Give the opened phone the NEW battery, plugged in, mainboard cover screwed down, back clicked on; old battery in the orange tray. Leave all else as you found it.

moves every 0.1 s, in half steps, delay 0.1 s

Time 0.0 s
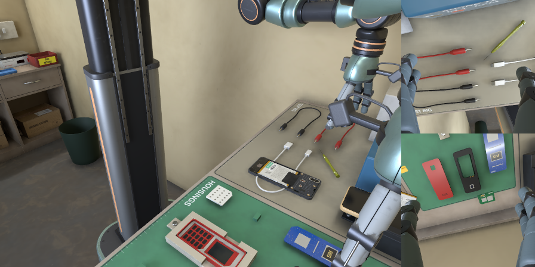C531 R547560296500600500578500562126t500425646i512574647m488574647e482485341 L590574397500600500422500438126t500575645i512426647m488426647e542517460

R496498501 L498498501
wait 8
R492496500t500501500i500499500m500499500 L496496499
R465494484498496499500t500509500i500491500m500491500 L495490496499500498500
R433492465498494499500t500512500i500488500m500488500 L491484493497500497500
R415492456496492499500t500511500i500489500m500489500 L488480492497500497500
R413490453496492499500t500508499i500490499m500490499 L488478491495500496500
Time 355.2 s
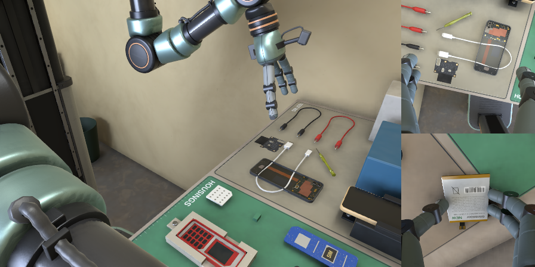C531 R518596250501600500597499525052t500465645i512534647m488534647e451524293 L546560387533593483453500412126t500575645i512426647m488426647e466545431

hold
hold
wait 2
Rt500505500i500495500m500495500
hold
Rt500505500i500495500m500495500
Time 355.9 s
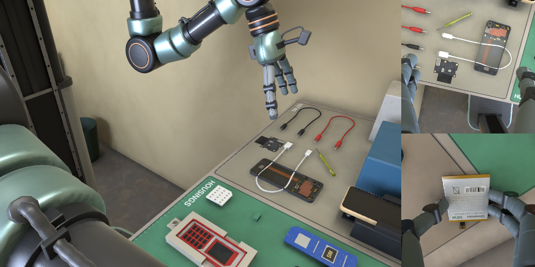C531 R518596250501600500597499525051t500465646i512533647m488533647e451524293 L546560387533593483453500412126t500575645i512426647m488426647e466545431

Rt500505500i500495500m500495500
Rt500505500i500495500m500495500
Rt500502499i500498499m500498499
Rt500504499i500496499m500496499
Rt500508497i500494498m500494498
R498500501t500508498
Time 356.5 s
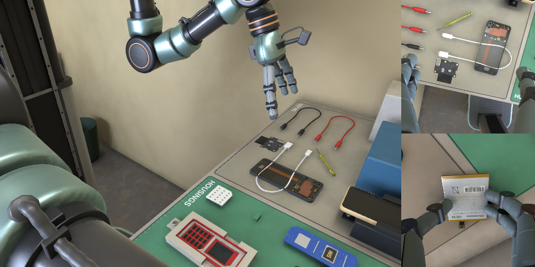C531 R518596250501600500597499525041t500471645i512529646m488529646e451524293 L546560387533593483453500412126t500575645i512426647m488426647e466545431

hold
Rm500493499
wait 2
R498492501
R493480502
R477456502
R456438502500502500500
R433436502500506500500
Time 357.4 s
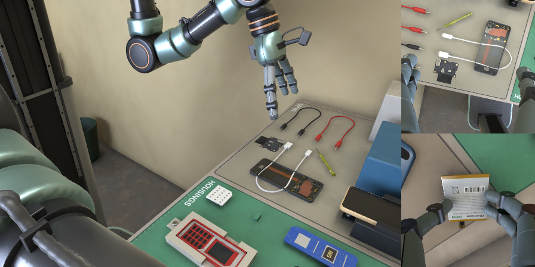C531 R515590251501600500597499525041t500471645i512529646m488529647e449526293 L546560387533593483453500412126t500575645i512426647m488426647e466545431

R418448502500510500500
R404466503500514500500
R396480502500520500500
R393488504502522501500
R393488504502522501500
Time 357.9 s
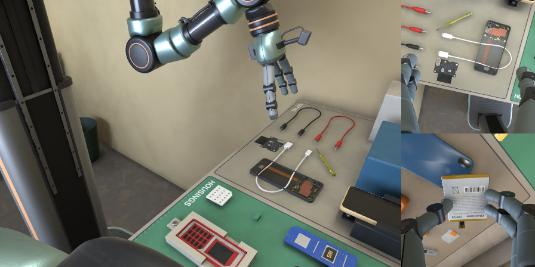C531 R492580251501600499599499512041t500471645i512529646m488529647e427535292 L546560387533593483453500412126t500575645i512426647m488426647e466545431

R392488501500522500500
R392488501500522500500
R392488501500522500500
R393488504502522501500
R401490504502520501500
